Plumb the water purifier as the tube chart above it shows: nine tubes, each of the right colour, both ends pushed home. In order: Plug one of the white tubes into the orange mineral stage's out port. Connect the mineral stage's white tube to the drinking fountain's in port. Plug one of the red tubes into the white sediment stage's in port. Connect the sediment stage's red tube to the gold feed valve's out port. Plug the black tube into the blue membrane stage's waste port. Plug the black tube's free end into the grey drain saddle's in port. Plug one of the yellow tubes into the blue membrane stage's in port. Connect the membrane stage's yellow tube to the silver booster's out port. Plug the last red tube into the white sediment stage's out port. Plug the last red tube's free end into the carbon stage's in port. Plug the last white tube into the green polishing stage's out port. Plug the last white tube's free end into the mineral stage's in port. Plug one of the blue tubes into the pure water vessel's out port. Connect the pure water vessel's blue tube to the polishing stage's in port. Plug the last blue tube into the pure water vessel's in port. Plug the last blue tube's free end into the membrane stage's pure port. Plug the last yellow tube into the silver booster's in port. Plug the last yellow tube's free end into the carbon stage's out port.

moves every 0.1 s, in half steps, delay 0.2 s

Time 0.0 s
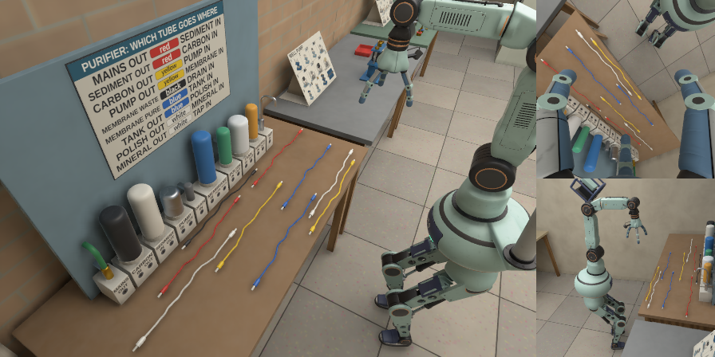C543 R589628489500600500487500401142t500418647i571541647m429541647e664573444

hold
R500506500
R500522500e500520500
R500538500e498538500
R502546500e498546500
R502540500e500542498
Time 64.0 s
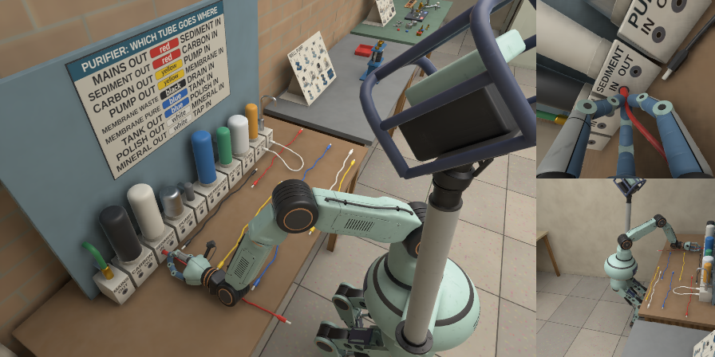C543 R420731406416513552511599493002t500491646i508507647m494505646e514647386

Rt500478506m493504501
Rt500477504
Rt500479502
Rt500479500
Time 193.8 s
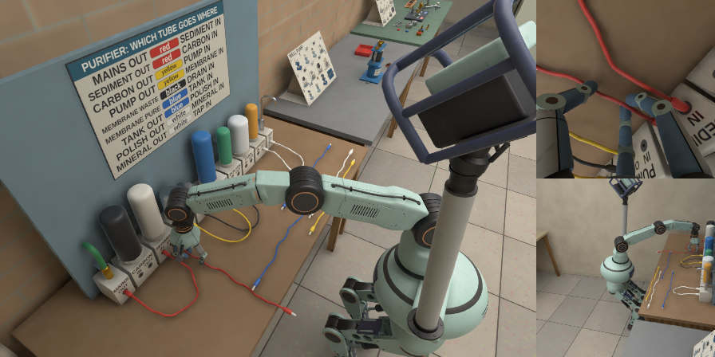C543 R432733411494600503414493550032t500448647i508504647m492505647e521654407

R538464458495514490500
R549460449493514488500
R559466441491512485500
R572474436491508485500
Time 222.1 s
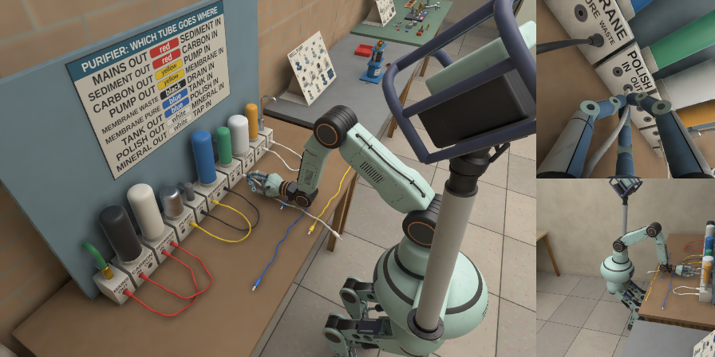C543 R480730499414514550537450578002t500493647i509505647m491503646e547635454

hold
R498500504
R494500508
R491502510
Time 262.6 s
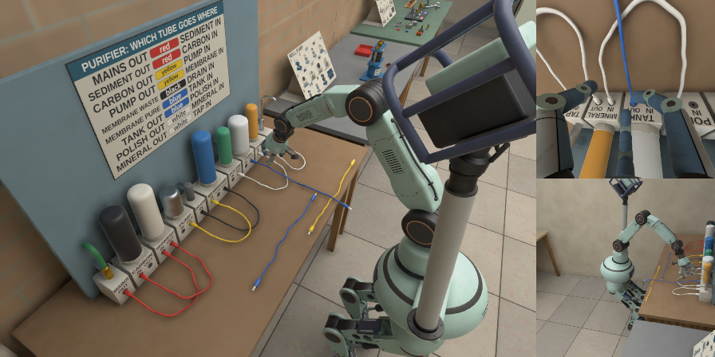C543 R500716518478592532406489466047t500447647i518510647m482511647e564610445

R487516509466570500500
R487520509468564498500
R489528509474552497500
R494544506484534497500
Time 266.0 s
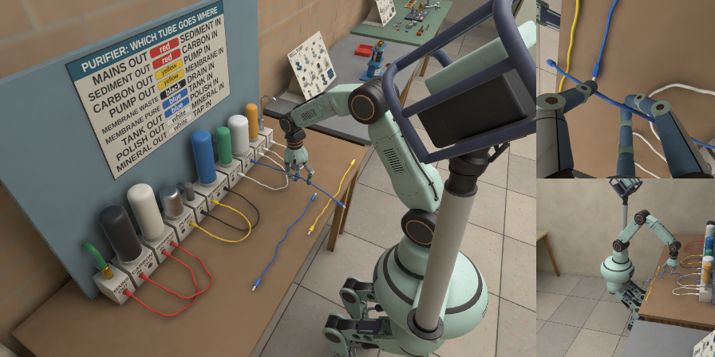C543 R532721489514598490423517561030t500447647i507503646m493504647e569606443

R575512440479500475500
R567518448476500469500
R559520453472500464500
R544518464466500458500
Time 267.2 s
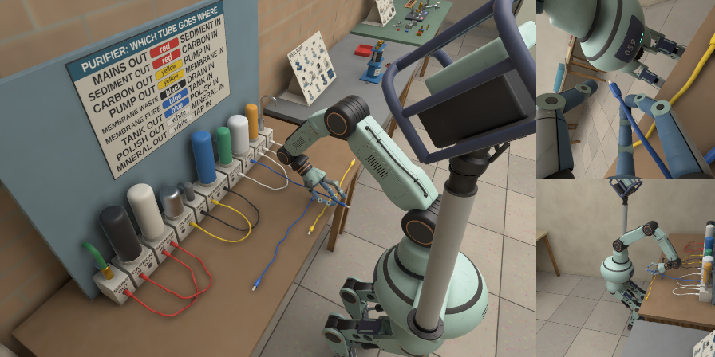C543 R561727466569548445463588530029t500447647i507503646m493504646e555629457

hold
hold
Rt500513500i497499498m503499498
Rt500517502
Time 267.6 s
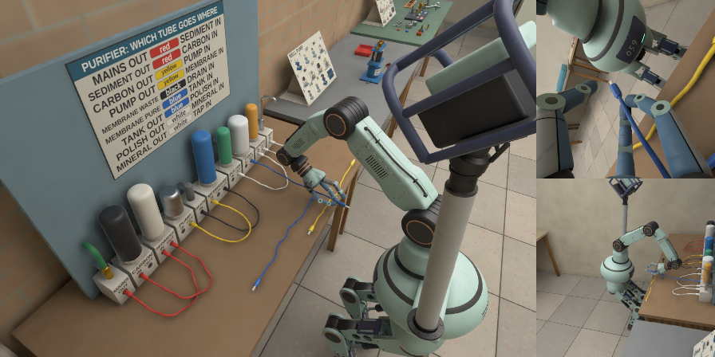C543 R561727466569547445463588529029t500447647i507503646m493504646e554630458

Rt500513504
Rt500513503
Rt500516500
Rt500520498
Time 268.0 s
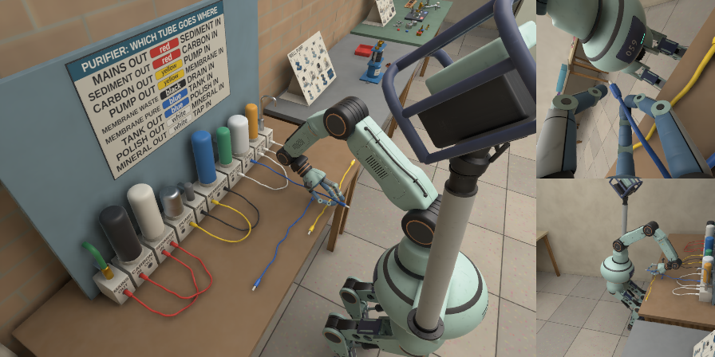C543 R561727466569547445463588530018t500463650i506503645m494503646e554630458

Rt500520496
Rt500518495
Rt500519493
Rt500512496
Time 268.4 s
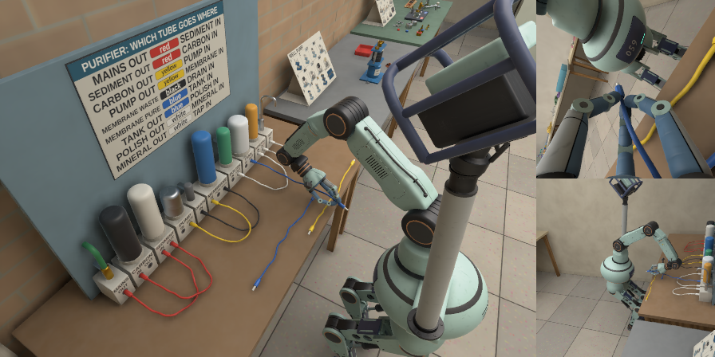C543 R561727466569547445463588530003t500485648i506503645m494503646e554630458

Rt500509496
Rt500507497
hold
R498498498506500502500
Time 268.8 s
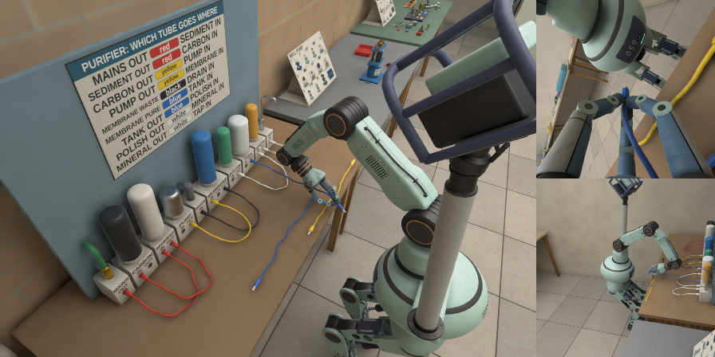C543 R561727466569547445463588530002t500489648i506506645m494506646e554630458

R492492496516502505500
R482480493531506510500
R472470490549512517500
R467462488563520526500
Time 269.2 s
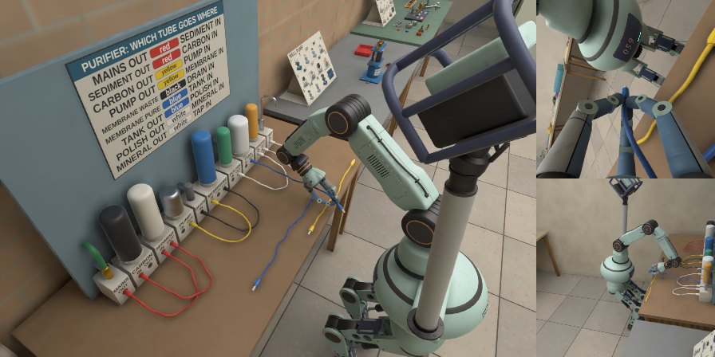C543 R560726465567553449461584537003t500489648i506506645m494506646e555627456

R463456488566526532500
R461454488566534536500
R461456486562540540500
R461458486558544543500
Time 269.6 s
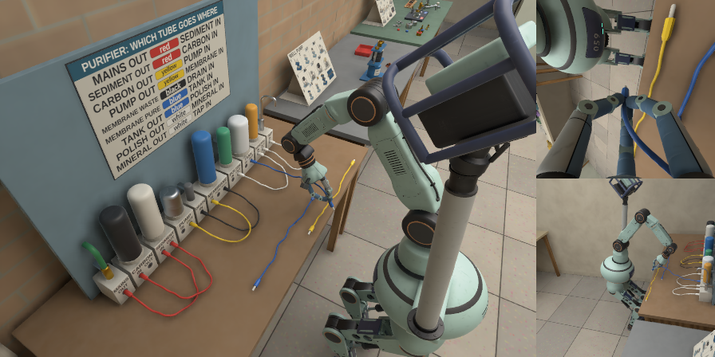C543 R551718463543587475459544580003t500489648i506506645m494506646e569602436

R463460488550548545500
R461464490541554548500
R456468494533556550500
R452476497523556549500
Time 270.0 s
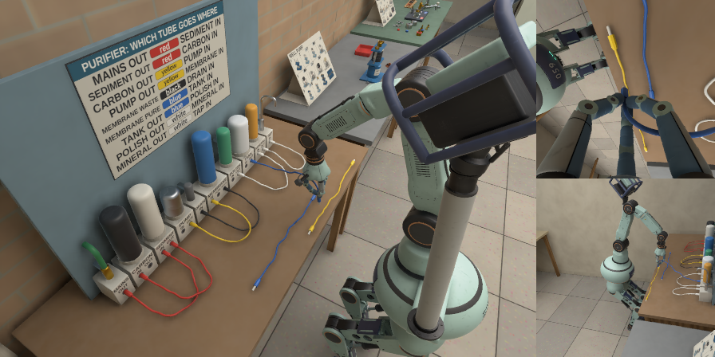C543 R541710461507600503486498599003t500489648i506506645m494506646e587589418

R448482503517554551500
R444486507513548551500
R441486509509542551500
R439488511507534548500
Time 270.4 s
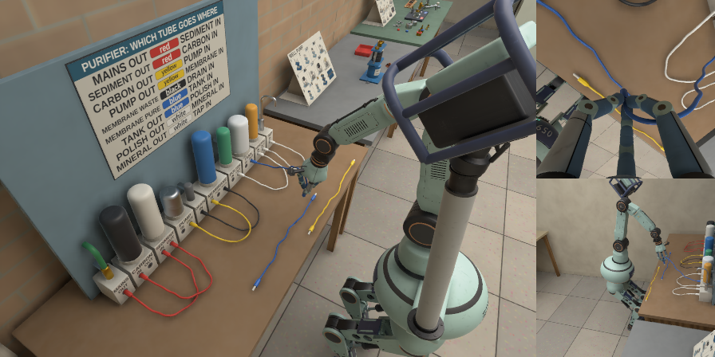C543 R530705462479596519525486596003t500489648i506506646m494506646e595587412

R437490512505526546500
R437492512506520544500
R435492512503518546500
R437496514497522548500
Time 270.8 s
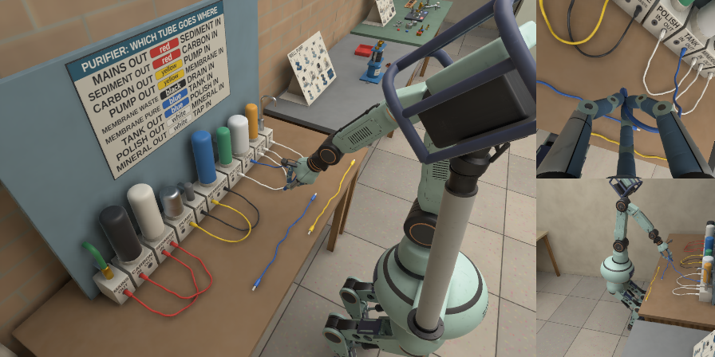C543 R516702465453583531550496586003t500489648i506506646m494506646e596587412

R443506519491526548500
R451518525485530549500
R458530532477534551500
R466536534471536550500
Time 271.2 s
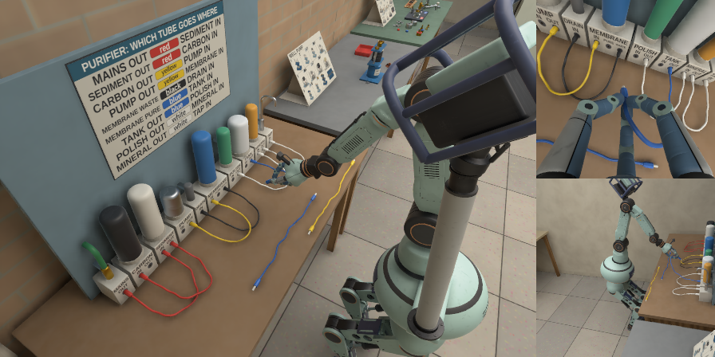C543 R501702469432561540564524573003t500489648i506506646m494506646e584590419

R470540534467538552500
R472540534465534556500
R474536533467530556500
R474536531469526554500
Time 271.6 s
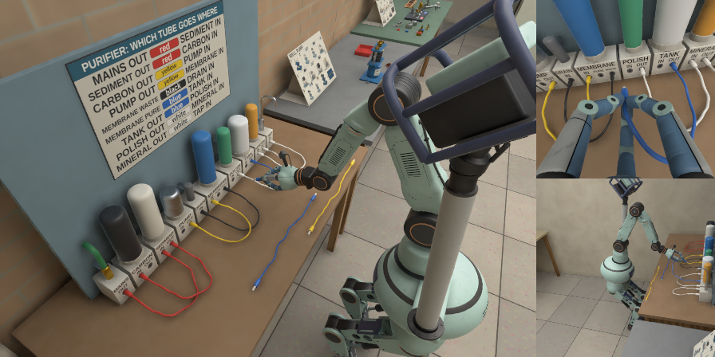C543 R495708476424546547565559548003t500489648i506506646m494506646e572597427

R474538531471522554500
R470538530477516545500
R466542528484510531500
R462546526491504520500
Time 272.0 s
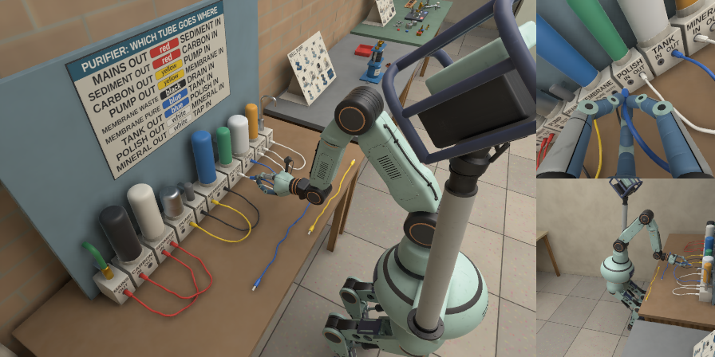C543 R488716484419524553538591518003t500489648i506506646m494506646e553616440

R463546524
R471536516500500502500
R481524511
R490512505
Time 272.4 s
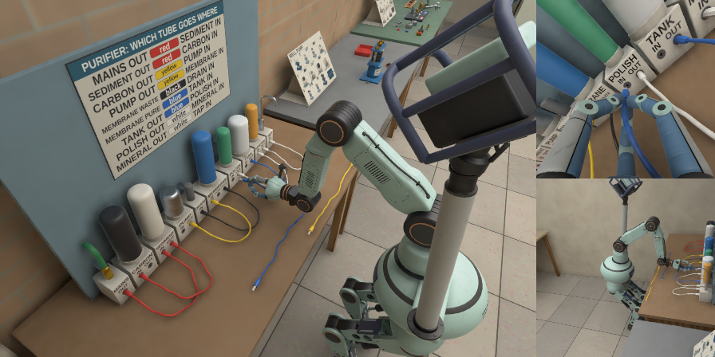C543 R481726489418518554530594514003t500489648i506506646m494506646e546628445

R496506502
hold
hold
hold
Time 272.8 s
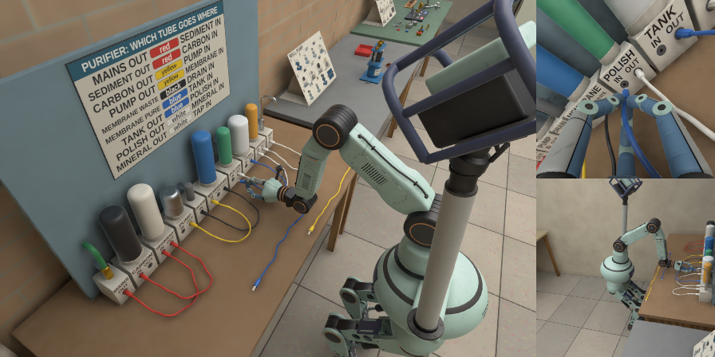C543 R479727489418518554530594514003t500489648i506506646m494506646e545630446

R496500504502500502500
R490502507504500504500
R487502509504500506500
R490504507502500506500
R494502504502500504500
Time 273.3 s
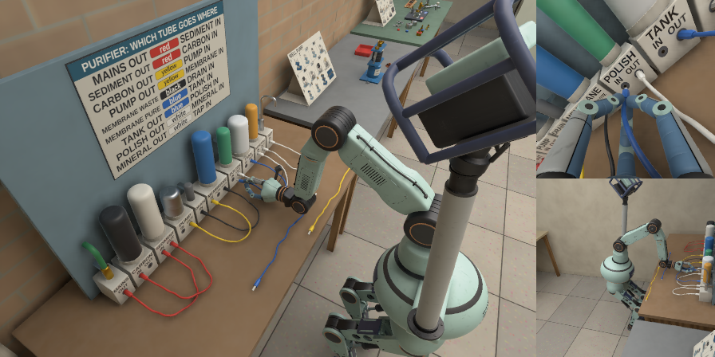C543 R478728490417516554528595515003t500489648i506506646m494506646e544631446

R498500502
hold
hold
R496502502
R490502501
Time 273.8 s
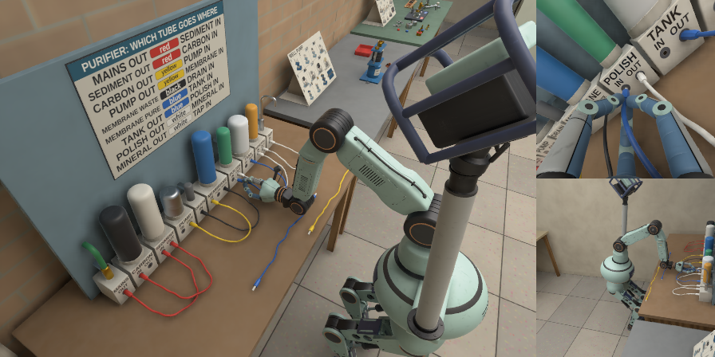C543 R477728491417513554526595516003t500489648i506506646m494506646e543634447

R488504503
R488504505498500498500
R492504504496500494500
R494504504493500488500
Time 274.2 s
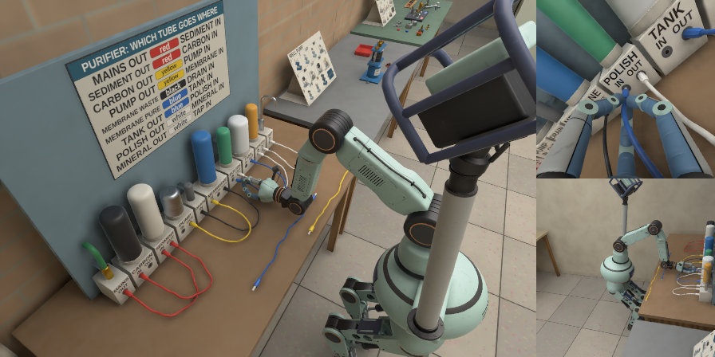C543 R475728492417513554526595516003t500489648i506506646m494506646e542635447

R496504504491500485500
R494504506493500486500
R488504507495500490500
R479502511
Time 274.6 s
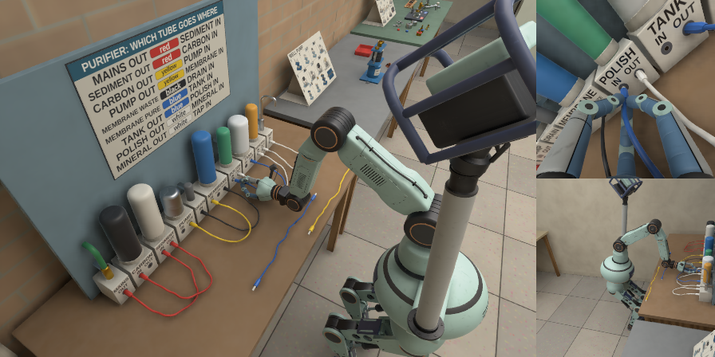C543 R474730493418523553534593511003t500489648i506506646m494506646e544631446

R475500515t500511493
R475500515t500516490
R475500515t500520487
R477500515t500523485i496492499m504492497
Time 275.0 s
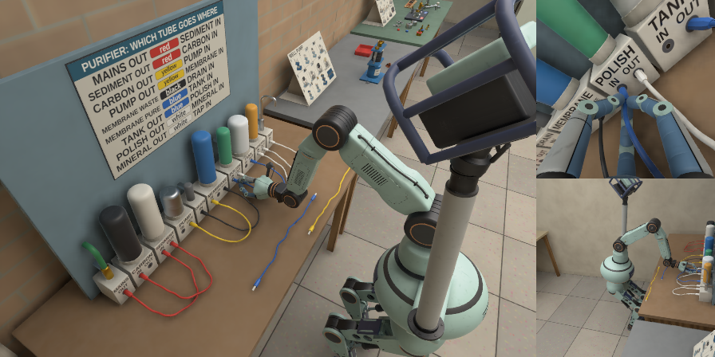C543 R471730494419527553537592510002t500490647i506507645m494506646e544631445

R481500513t500524484i495487498m505487495
R481500511t500524485i498484499m507482493
R488500507t500523486i499483499m506481493
R496500504m507481492
